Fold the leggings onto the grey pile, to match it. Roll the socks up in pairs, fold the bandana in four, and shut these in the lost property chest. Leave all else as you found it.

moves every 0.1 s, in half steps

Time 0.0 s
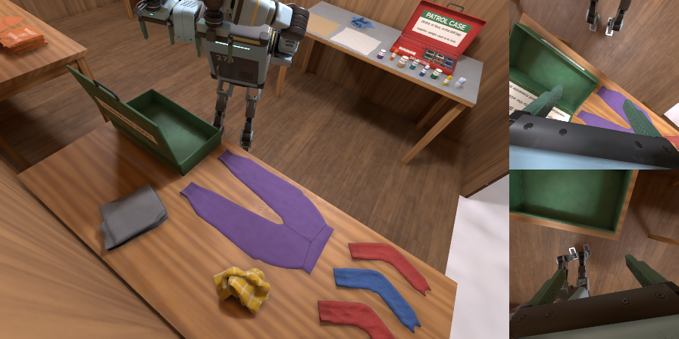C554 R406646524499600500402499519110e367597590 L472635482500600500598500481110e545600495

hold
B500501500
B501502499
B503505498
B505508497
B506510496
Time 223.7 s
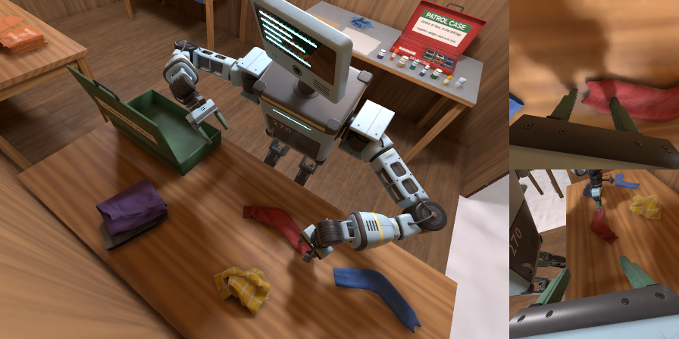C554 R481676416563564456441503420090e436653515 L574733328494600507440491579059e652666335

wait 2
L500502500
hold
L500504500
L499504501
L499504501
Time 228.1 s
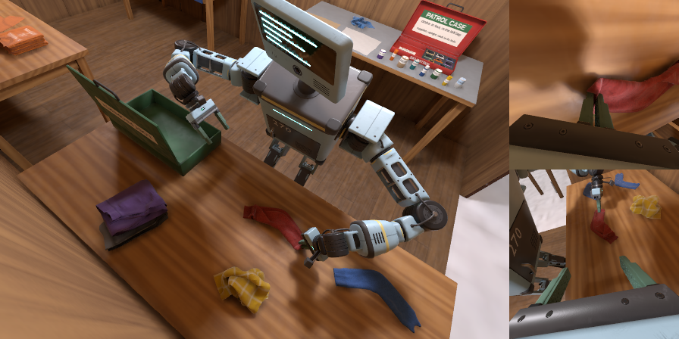C554 R481676416563564456441503419090e436653515 L570734333477593530444462574005e655668337

L500498500493500493500
L499494501483500486500
L497490500480500484500
L499488501478500482500
L499488501477500484500
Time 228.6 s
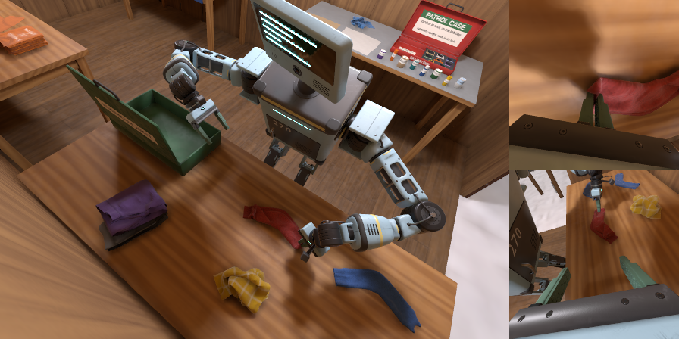C554 R481676416563564456441503419090e436653515 L570732333488598517441479578005e652667335

L499490501478500485500
L499492501480500484500
L497492503478500482500
L497492503477500484500
L496492504478500485500
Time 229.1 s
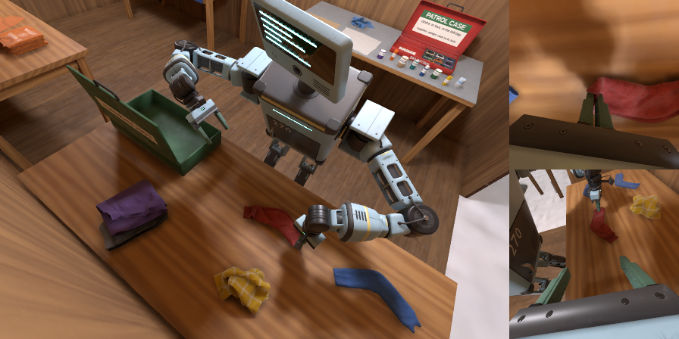C554 R481676416563564456441503419090e436653515 L569730334502600497440504580005e644667332

L496494504480500484500
L496496504480500484500
L497496503478500482500
L499496504478500482500e453498489
L496498504478500485500
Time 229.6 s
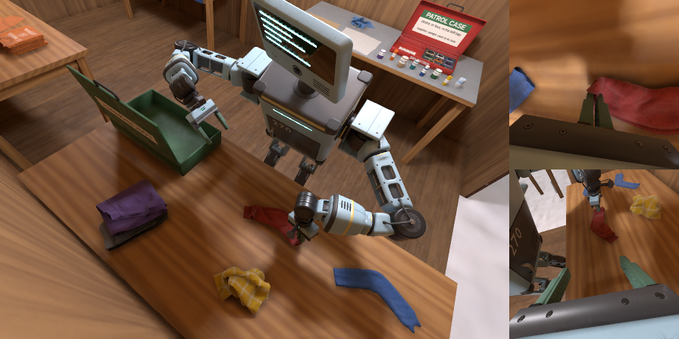C554 R481676416563564456441503419090e436653515 L568729335518596478442528576005e633668329

L496500504478500485500
L499500504480500484500e447496492
L497500503480500484500e443484491
L497500503478500482500e442482492
L497502503478500482500e439480495
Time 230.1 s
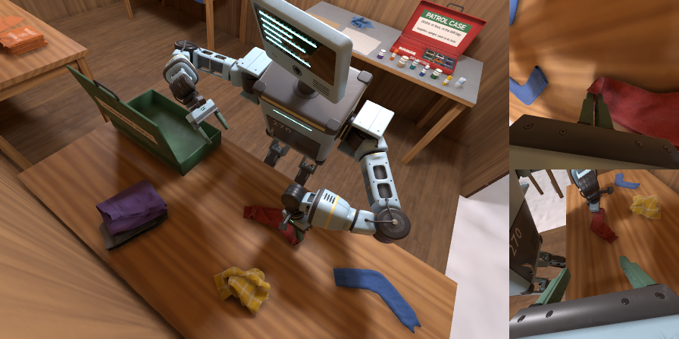C554 R481676416563564456441503419090e436653515 L567729336531586460448551569005e619666326

L499504501478500485500e439478498
L499504501478500485500e439480501
L499502501480500484500e436482504
L499502501481500485500e439484506
L500502500487500491500
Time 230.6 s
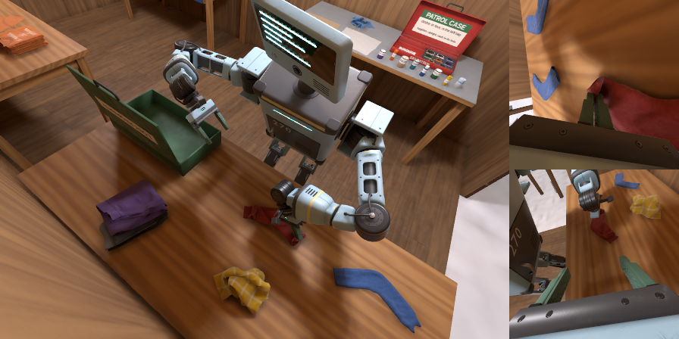C554 R481676416563564456441503419090e436653515 L567730336543572445457570557005e602661327

hold
hold
hold
hold
L497500506501500501500e493492502
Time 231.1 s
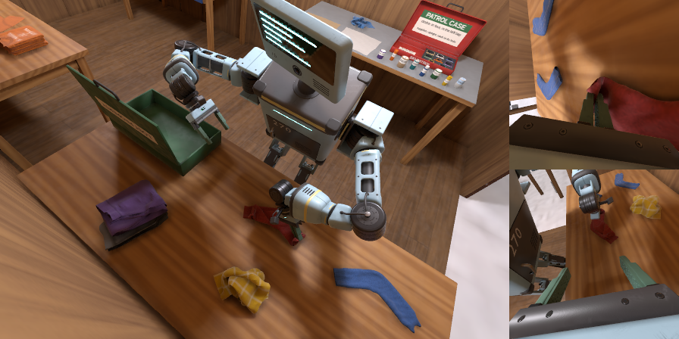C554 R481676416563564456441503419090e436653515 L567730336544570443458572555005e601661327

L493500510503500503500e487486502
L491500513504502501500e485484502
L492500512504502501510e487486502
L493498507509500505503e501480499
L496500504513500509503e515478495
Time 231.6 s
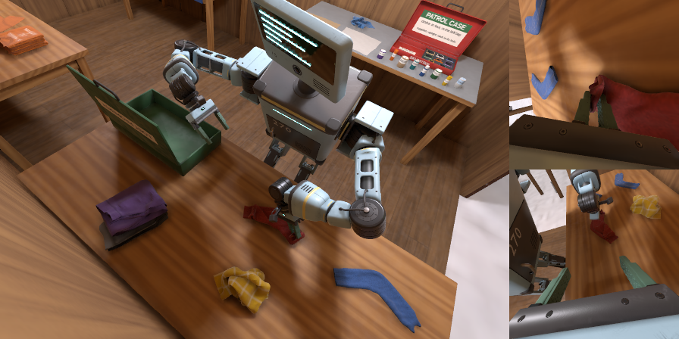C554 R481676416563564456441503420090e436653515 L565730339540574447455567560007e598656327

L497500503516500512500
L499502504516498512511
L499500504515498511500
L496500504515500511504
L495502506516500512500
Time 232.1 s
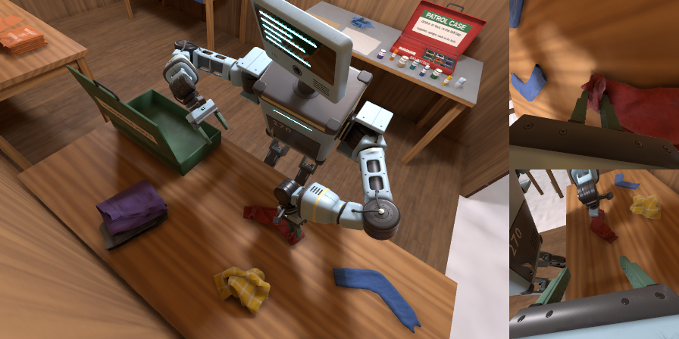C554 R481676416563564456441503419090e436653515 L564730340532585458449553568022e606654326

L495502509517500514504
L492502512517500514500
L491502513517500514504
L491502513517500514500
L492502512519500512500
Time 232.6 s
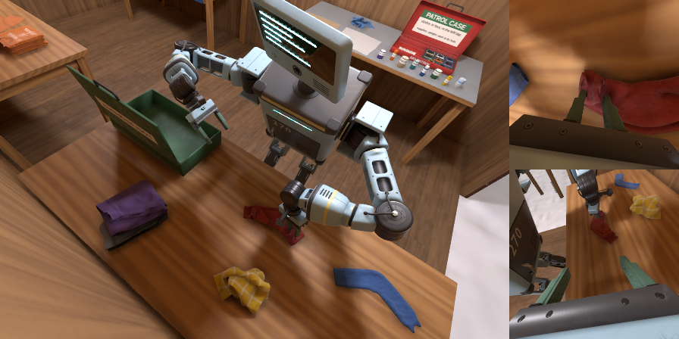C554 R481676416563564456441503420090e436653515 L562730343521594473443534575030e615654325

L492504512517500511500
L493504510515500511500
L493504510515500511500
L493504510516500512500
L492504509516500512500e526500502
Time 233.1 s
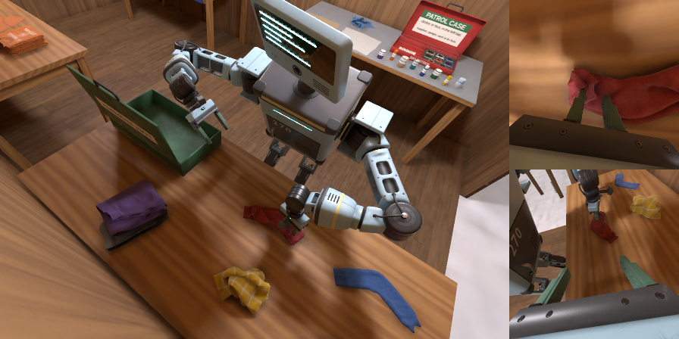C554 R481676416563564456441503420090e436653515 L560731346510599487441517579030e622656326

L493504507515500511500
hold
hold
hold
L499490501503500503500
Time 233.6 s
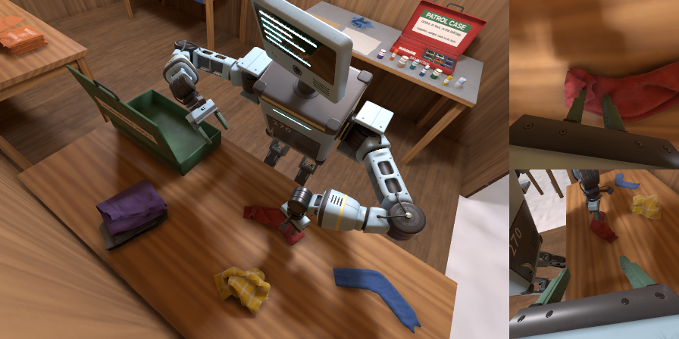C554 R481676416563564456441503420090e436653515 L559732347507599492440511580030e625656326

L499480501506498505500
L499480501506498505500
L500486500506498505508
L504492493512498508500
L512496481516498512508
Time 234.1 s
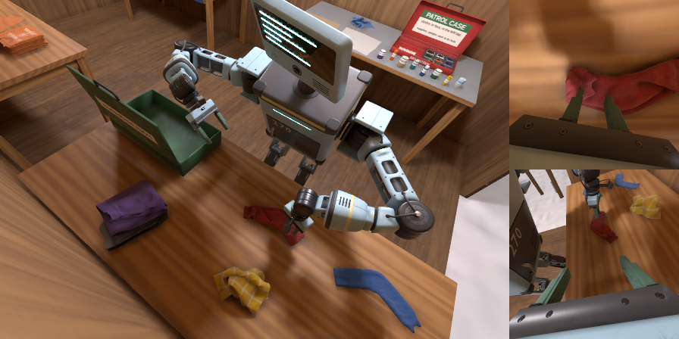C554 R480676416563564456441503419090e436653515 L560728346500600500439500579044e631655327

L522498471517498514500
L527498462517498514508
L521498465516496512500
L516500474515496511500
L508502488510498507500
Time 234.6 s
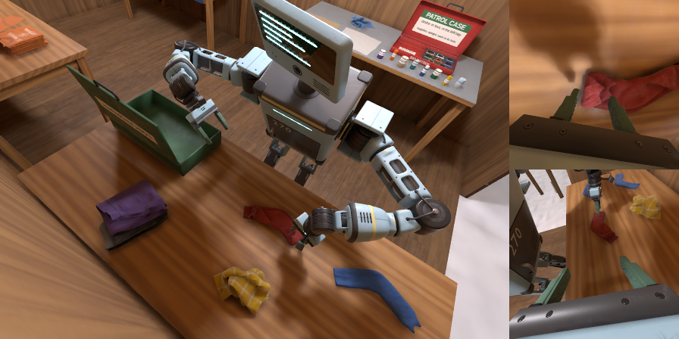C554 R481676416563564456441503420090e436653515 L565727338488598514438482576053e646656331

L503506497
L500514500
L500518500
L500522500
L500522500
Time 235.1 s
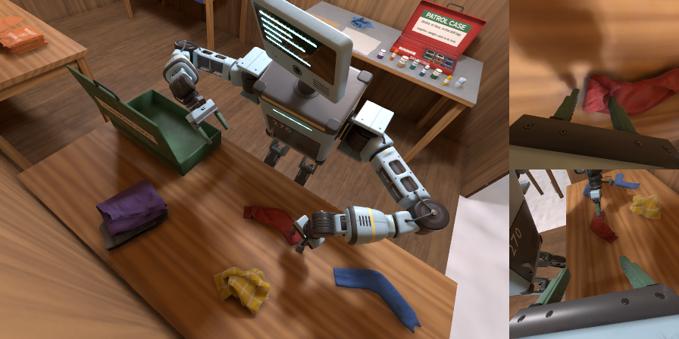C554 R481676416563564456441503420090e436653515 L565731338488598515438481576053e646658331

L500516500
hold
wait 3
L499502501
L499504501
hold
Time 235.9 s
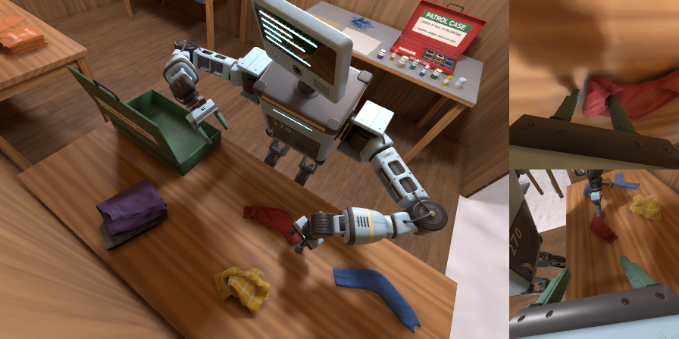C554 R481676416563564456441503419090e436653515 L565733338488598515438481576053e646659331

L500504500
L500504500
L500504500
hold
L500504500
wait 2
L499504501501502501495
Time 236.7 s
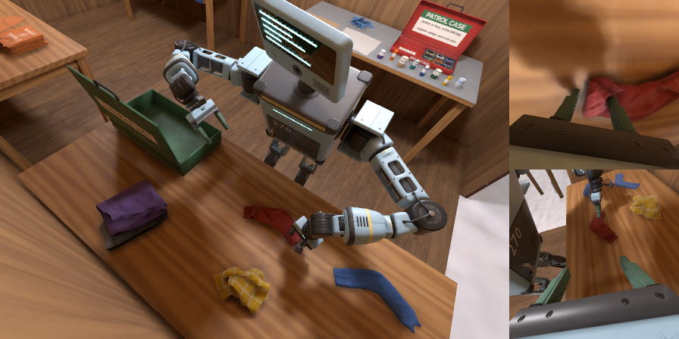C554 R481676416563564456441503419090e436653515 L565734338488598514438481576053e646659331

L497504503504502504500
L495504506506500505491
L495502506504500504500
L495502506504502504495
L496502507507502504500
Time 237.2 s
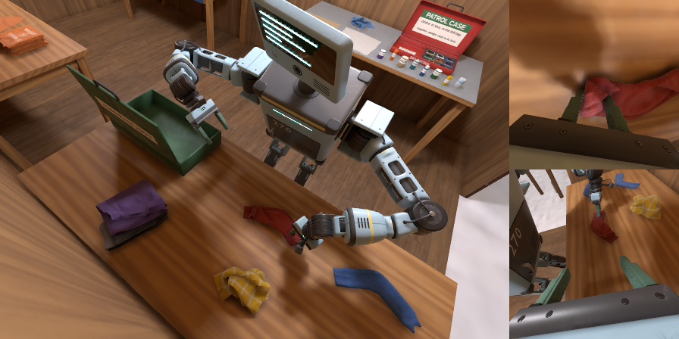C554 R481676416563564456441503419090e436653515 L564734339485597517439477576040e646659332

L495502506507500504495
L495502506507500507500
L495502506507500507495
L496502504509500505500
L496502504510500507494
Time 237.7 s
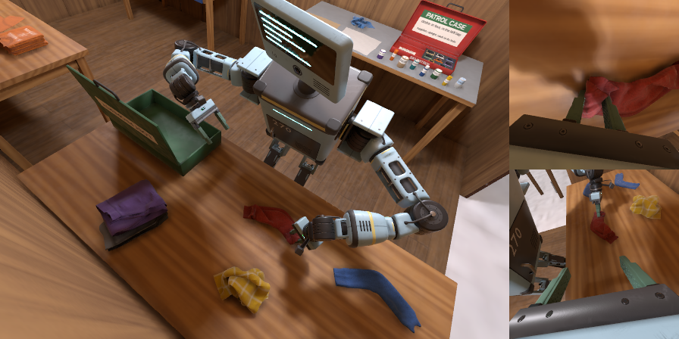C554 R481676416563564456441503419090e436653515 L564733340481595523440470574031e648660332

L495502506510500510500
L496500504510500510495
L495502506513500509500
L495500506516500512495
L495502506520500516500
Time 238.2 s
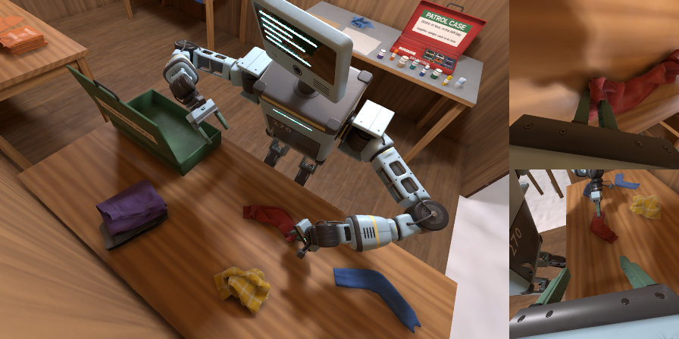C554 R481676416563564456441503420090e436653515 L562733342473590534443457570015e650662333

L497500503517500514492
L499502501507500507492
hold
L499500501
L499502501
